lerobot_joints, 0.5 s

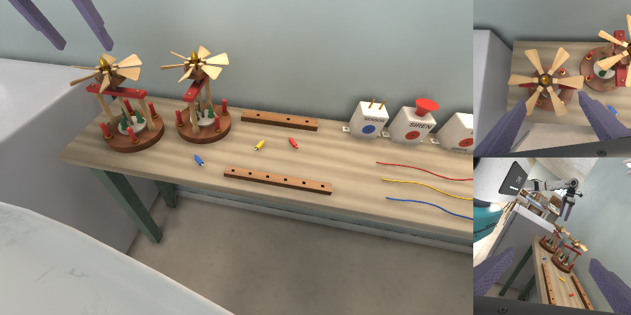R joints -6 51 34 108 -37 94 -84, 327 -278 264, 8 99 -7, 90 -4 43, 128. L joints 114 79 -77 96 -95 111 37, 434 508 295, 31 14 -94, 39 -92 -1, 89. Torso joints 260. Base. Head 24 49. Camera 141 32 466, 60 27 -75, 41 -91 0
{"right_j1.pos": -5.8, "right_j2.pos": 51.1, "right_j3.pos": 33.6, "right_j4.pos": 107.6, "right_j5.pos": -37.5, "right_j6.pos": 93.7, "right_j7.pos": -84.5, "right_grip.pos": 100, "left_j1.pos": 113.7, "left_j2.pos": 78.8, "left_j3.pos": -76.6, "left_j4.pos": 96.1, "left_j5.pos": -94.9, "left_j6.pos": 110.6, "left_j7.pos": 36.6, "left_grip.pos": 70, "t1.pos": 259.6, "forward.pos": 0.0, "left.pos": 0.0, "turn_left.pos": 0.0, "pan.pos": 24.4, "tilt.pos": 48.7}

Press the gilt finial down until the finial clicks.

{"right_j1.pos": -5.8, "right_j2.pos": 51.1, "right_j3.pos": 33.5, "right_j4.pos": 107.7, "right_j5.pos": -37.5, "right_j6.pos": 93.7, "right_j7.pos": -84.4, "right_grip.pos": 100, "left_j1.pos": 115.6, "left_j2.pos": 91.9, "left_j3.pos": -72.0, "left_j4.pos": 122.3, "left_j5.pos": -95.1, "left_j6.pos": 105.4, "left_j7.pos": 47.2, "left_grip.pos": 78, "t1.pos": 259.6, "forward.pos": 0.0, "left.pos": -0.1, "turn_left.pos": 0.0, "pan.pos": 24.4, "tilt.pos": 48.7}
